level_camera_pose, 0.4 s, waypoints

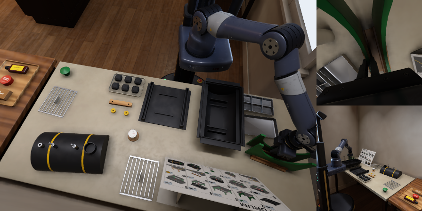R 542 818 208, 0 100 0, -39 0 -92, 10. Base. Camera 1630, 1 88 47, 100 -1 0
R636705302500600500461500408010 B500500500

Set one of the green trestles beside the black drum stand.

R636702302500600500461500408000
